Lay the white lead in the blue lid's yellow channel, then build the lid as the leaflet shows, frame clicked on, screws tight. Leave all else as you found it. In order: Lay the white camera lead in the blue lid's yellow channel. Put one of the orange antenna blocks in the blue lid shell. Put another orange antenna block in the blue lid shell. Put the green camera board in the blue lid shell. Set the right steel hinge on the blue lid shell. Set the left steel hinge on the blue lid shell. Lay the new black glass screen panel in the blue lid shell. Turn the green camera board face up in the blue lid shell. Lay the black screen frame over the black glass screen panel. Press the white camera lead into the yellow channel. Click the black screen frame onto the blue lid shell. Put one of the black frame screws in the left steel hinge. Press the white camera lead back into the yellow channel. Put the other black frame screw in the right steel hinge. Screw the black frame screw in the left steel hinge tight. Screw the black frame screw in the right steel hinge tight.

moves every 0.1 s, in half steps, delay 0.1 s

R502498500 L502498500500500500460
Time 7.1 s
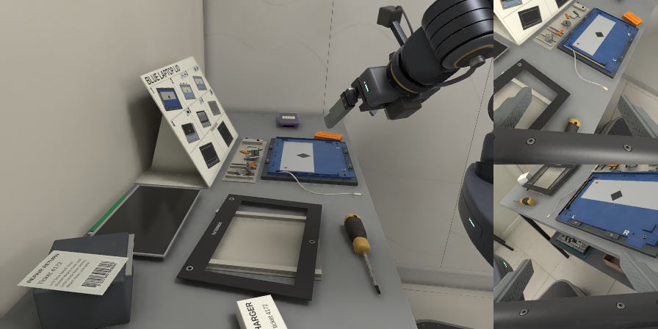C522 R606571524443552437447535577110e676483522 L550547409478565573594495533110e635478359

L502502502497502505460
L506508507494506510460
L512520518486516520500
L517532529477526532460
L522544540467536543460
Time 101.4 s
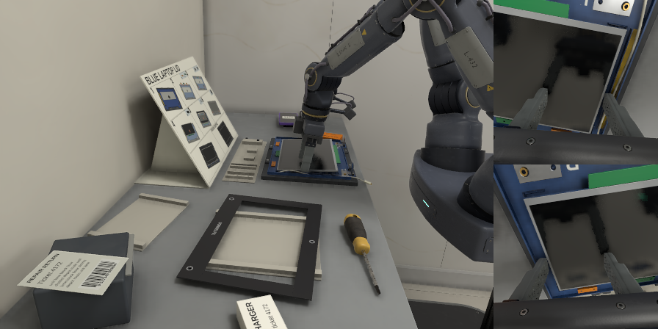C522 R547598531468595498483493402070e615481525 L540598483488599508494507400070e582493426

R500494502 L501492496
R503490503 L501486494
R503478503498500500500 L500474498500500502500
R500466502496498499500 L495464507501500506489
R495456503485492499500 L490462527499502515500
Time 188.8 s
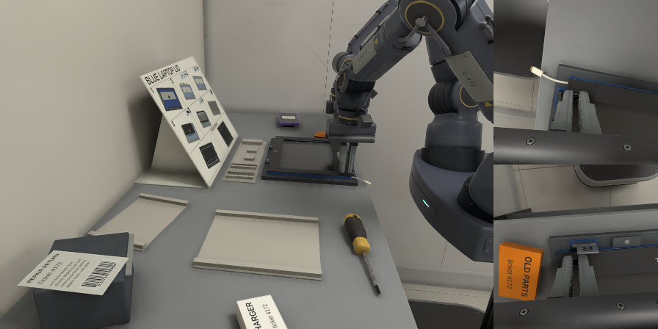C522 R574598535500600500478500403007e625480536 L565598472500600500401500513007e574498406

R502498500500616500500 L502498500500616500500
R502498500500620500500 L502498500500618500500
R502498500500616500500e488496468 L502498500500616500500
R502498500500616500500 L502498500500616500500
R502498500500614500500 L502498500500616500500e476536483
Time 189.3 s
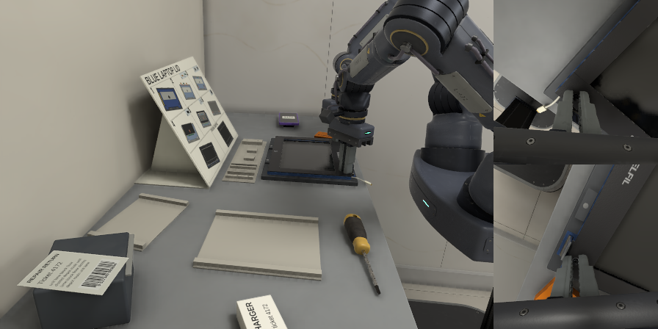C522 R574598535500600500405500469007e624479530 L565598472500600500461500592007e568506402

R502498500500616500500 L502498500500616500500
R502498500500600500500 L502498500500600500500
R500498500500572500510 L502498500500574500510
R500498500500542500505 L502498500500544500505
hold
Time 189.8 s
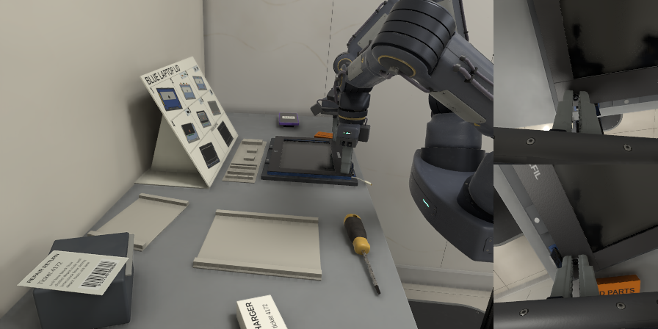C522 R574598535500600499414500550007e621478523 L565598472500600500542500591007e563513399

L500498498
R500498500
hold
hold
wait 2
R502490500502478500500 L502492500500478500500
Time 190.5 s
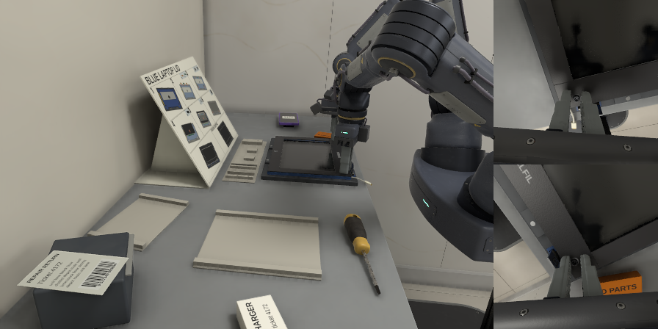C522 R574598535500600500415500553012e621478522 L565598472500600500545500589012e563514398

R502482500502452500500 L504484501500452500500e510486500
R502476500500420500500 L504476501500420500500
R502476502500398500500 L502476500500396500500
R502482500500384500500 L500482500500384500500
R502494500500382500500 L500492500500382500500
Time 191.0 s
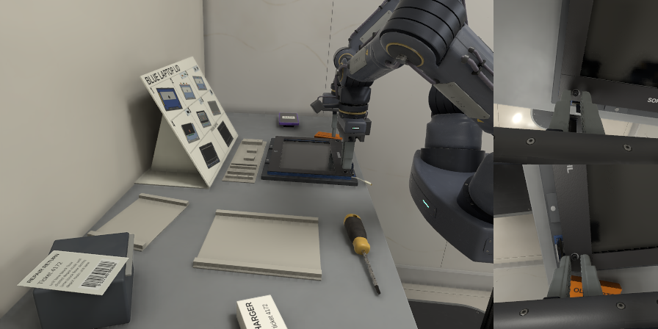C522 R574594535500600500400500505012e626478527 L565594472500600500496500600012e567508399

R502500500500382500500 L500498500500382500500e520472514
R502500500500384500500 L502498500500382500500
R502498498500386500500 L502500498500384500500
R502498500502382498500 L502498498500382500500
R502498500502382500500 L502498500500384500500
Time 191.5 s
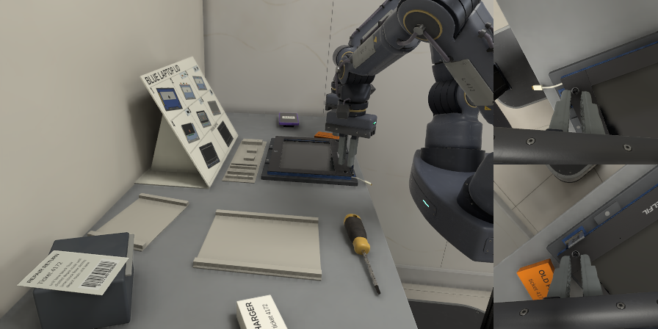C522 R574593535500600500445500417012e628478533 L565593472500600500412500547012e574500403

R502498500500382500500 L502498500500382500500e521478518
R502498500500382500500 L502500500500380500500
R502498498500384498500 L502500500500382500500
R502500498500382498500 L502498500500382500500
R502500500500382500500 L502498500500382500500
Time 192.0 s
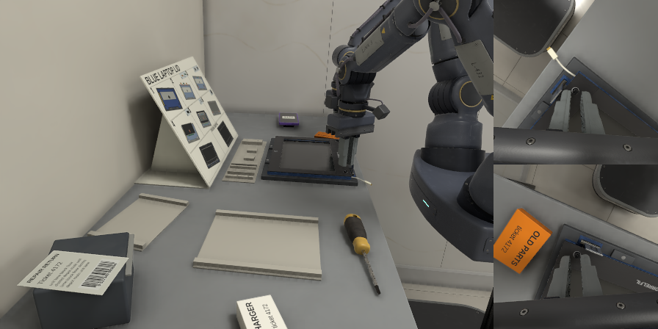C522 R574593535500600501544500410012e629479538 L565594472500600500415500448012e580493408

R502498500500382500500 L502498498500382500500
R502498500500382500500 L502498498500382500500e521484518
R500498500500384500500 L502498500500384500500
R502500500500382500500 L502500500500382500500
R502498498500382500500 L502500500500382500500
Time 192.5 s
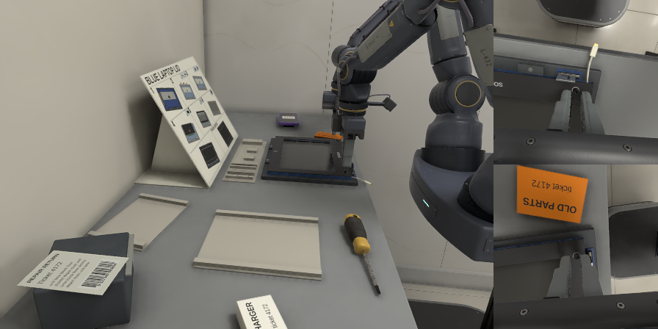C522 R574593535500600500600500492012e630480541 L565593472500600500502500400012e586488413

R502498498500384500500 L502498498500384500500
R502498500500382500500 L502498498500382500500
R502502500500386500500 L500500500500384500500e519490522
R502516500500384500500 L502516500500384500500
R502528498500386500500 L502528500500386500500
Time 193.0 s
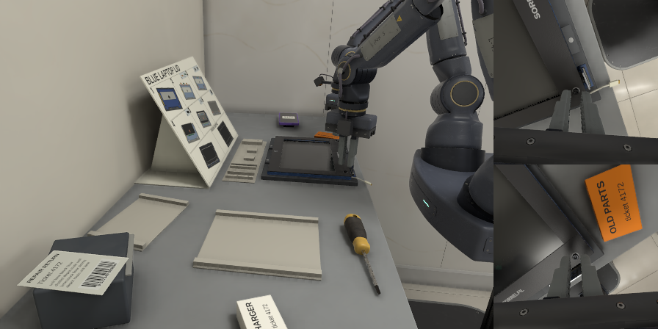C522 R574593535500600500558500582012e630481544 L565594472501600500587500451012e593484419

R502524500500406500500 L502524498500406500500
R502512498500432500488 L504512499500432500488
R503502497500464500500e499506513 L504502499500464500500
L503500497
hold
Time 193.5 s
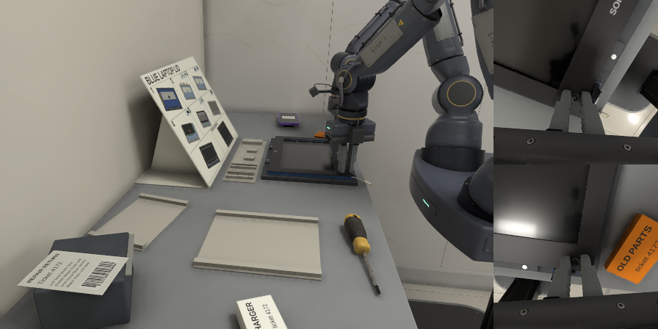C522 R574598535500600500489500599012e627484547 L565598472501600500598499522012e596484426

R502498498500500500500
hold
R502498500500504500500 L504500499500504500500
R502498500500524500500 L504500499500524500500
R502498500502550500500 L504500499500550500500
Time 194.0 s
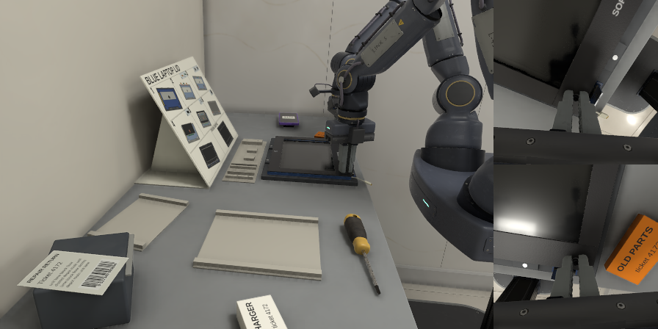C522 R574598535500600500489500599007e627484548 L565598472500600500598499522007e596484426

R502498500502582502500 L503500497500582500500e478510476
R502498500500606502500 L503500497500606500500
R502498500500618500500 L503500497500618500500
R502498500500624500500 L503500497500622500500
R502498500500626500500 L502500500500622500500e467518471
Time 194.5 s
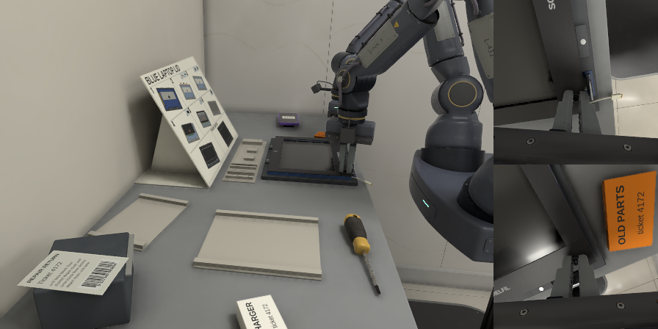C522 R574598535500600500559500581007e627483545 L565598472500600500587500451007e591486421

R502498500502626500500 L502500500500622500500
R502498500502622500500 L502500500500620500500
R502498500500620500500 L502500500500620500500
R502498500500624500500 L502500500500622500500
R502498500500624500500 L502500500502620500500
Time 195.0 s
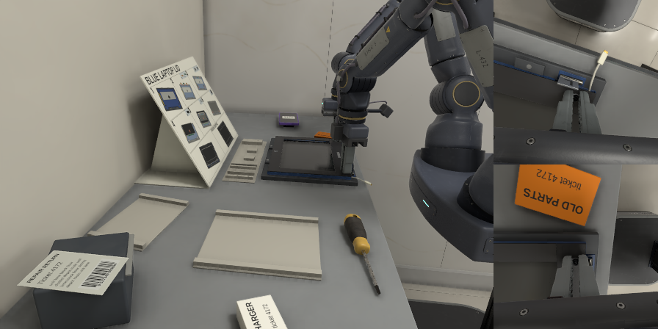C522 R574598535500600500599500485007e626482542 L565598472500600500498500400007e584490415

R502498500500622500500 L502500500502620500500e469526472
R502498500500622500500 L502500500500620500500
R502498500502624500500 L502500502500620500500
R502498500502624500500 L502500502500620500500
R502498500500624502500 L502498502500622500500e470532476
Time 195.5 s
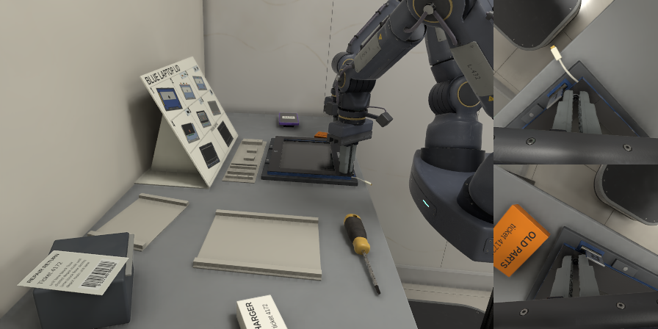C522 R574598535500600500533500406007e625480537 L565598472500600500412500452007e577495408

R502498500500624502500 L502498502502622500500
R502498500500622500500e491494471 L502498502502620500500
R502498500500624500500 L504498501500622500500
R502498500500624502500 L504498501500622500500
R502498500500620502500 L504500499500620500500
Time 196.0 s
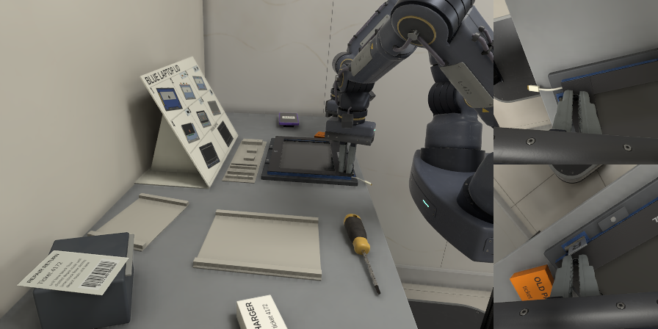C522 R574598535500600500432500427007e624479531 L565598472500600500416500554007e570503403

R502498500500598500500 L502500500500598500500
R502498500500574500500 L502500500500572500500e483526488
R502498502500540500500 L502500500500538500500
R502498500
R502498500500504500500 L502500500500504500500
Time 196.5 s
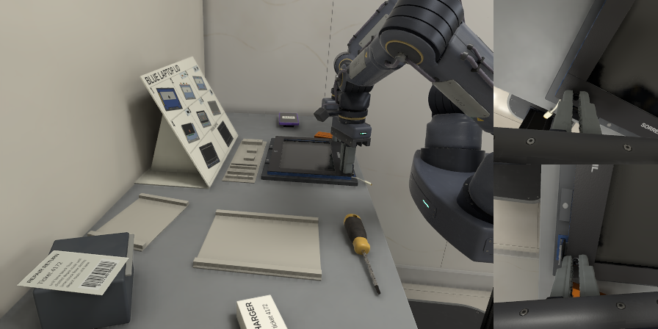C522 R574598535500600500400500494008e623478526 L565598472500600500475500597007e566509400

hold
hold
R502498500500534500500 L502500500500534500500
R502498500500566500500 L502500500500568500500
R502498500502584500500 L502500500502586500500
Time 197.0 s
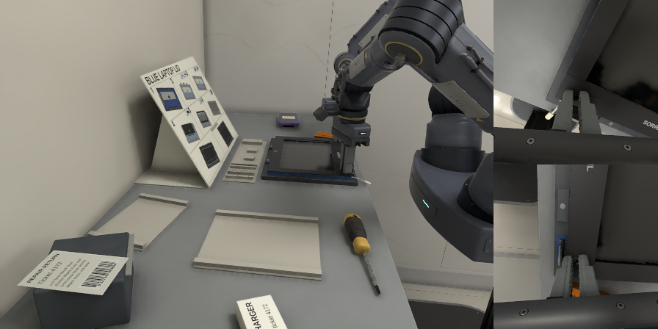C522 R574598535500600500400500503008e622478525 L565598472500600500484500599007e566510400

R502498500500582500500 L500500500502580500500
R502498500500552500500 L500500500500550500500
L502498500500522500500
hold
hold
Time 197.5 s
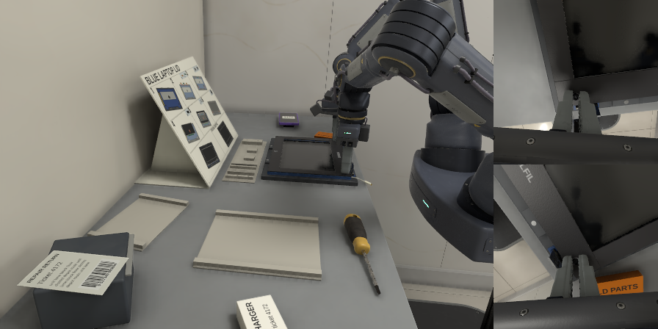C522 R574598535500600500415500553007e621478520 L565598472501600500536500593007e564514399

R502498500500502502510 L502498500500500502510
R502498500500502502505 L502498500500500502505
L502498500500500500500
hold
L500500500
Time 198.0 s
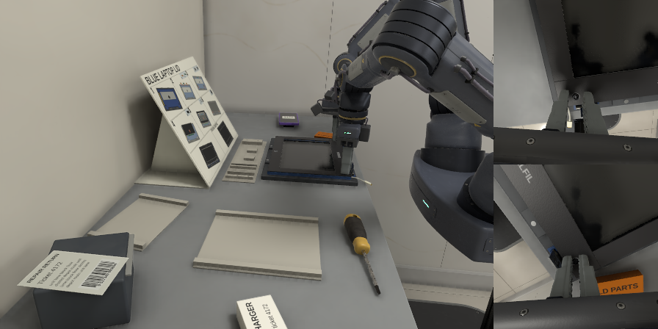C522 R574598535500600500416500554014e621478520 L565598472500600500537500593017e564513398

hold
hold
R500498500
hold
hold
hold
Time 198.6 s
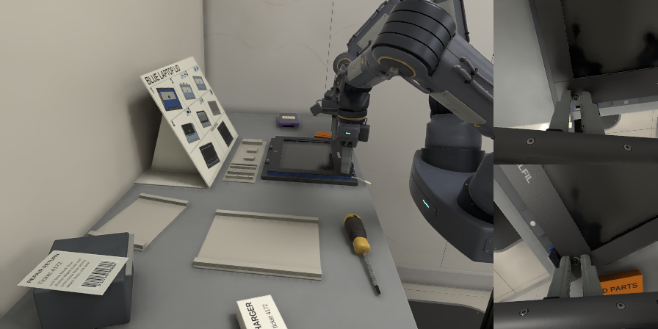C522 R574598535500600500416500554012e621478520 L565598472500600500536500593012e564514399

R500496500
R500490500 L500494500
R502478500 L500486500e501498494
R506466499 L502474498e504496491
R511450495 L508460492
R519436494500500500540 L515450486500500500540
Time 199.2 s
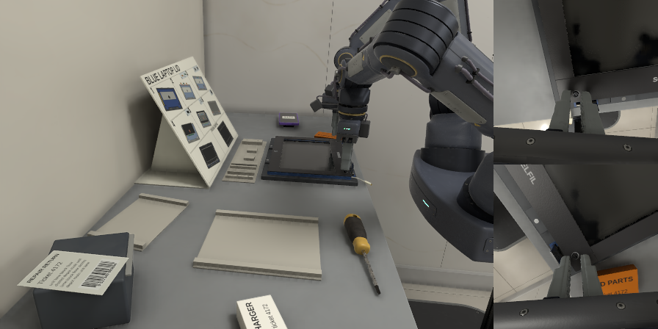C522 R574593535500600500416500554012e625477521 L565595472500600500536500593012e564513398

R530424489500500500540 L526442480500500500540
R538420487500500500540 L534438472500500500540
R540424487500500498540 L543434465500500500540
R537434490500500498533 L546434461500500500540
R527454494 L541440464500500500540
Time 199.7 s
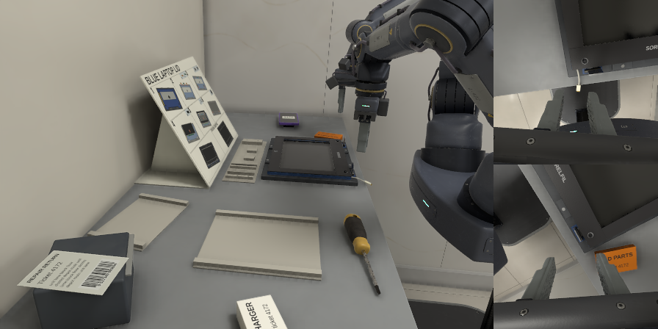C522 R582574532500600500416500554052e648477535 L573579465500600500536500593037e573504390

R518470496502500500500 L537448467e543474465
R509486496 L527462475
R503494497 L517478484
L509490494
hold
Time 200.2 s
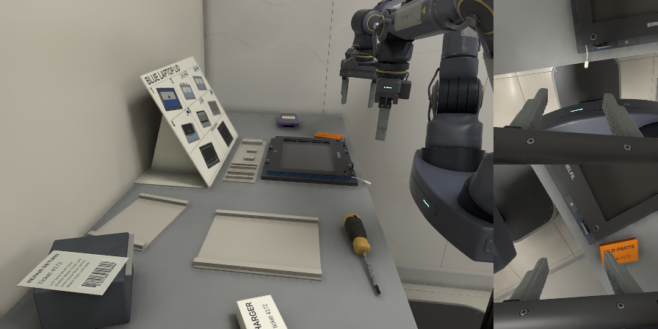C522 R585569531500600501416500554070e656482548 L580569459500600500536500593069e583497382

hold
hold
hold
hold
hold
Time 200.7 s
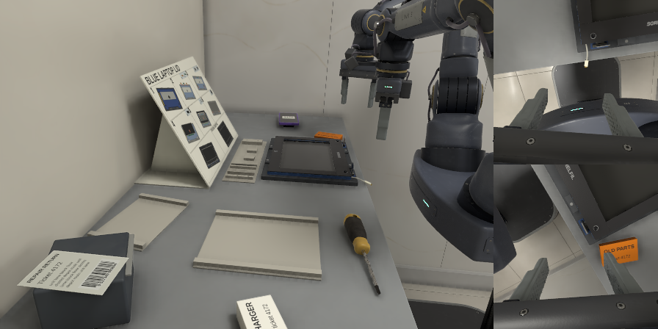C522 R585569531500600501416500554070e656481548 L580569459500600500536500593069e584497382

hold
hold
hold
hold
hold
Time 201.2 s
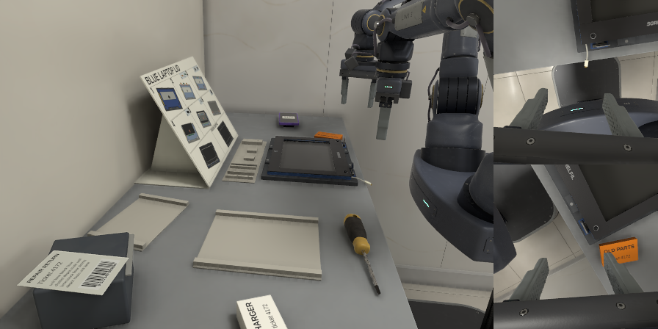C522 R585569531500600501416500554070e656482548 L580569459500600500536500593069e584497382

done
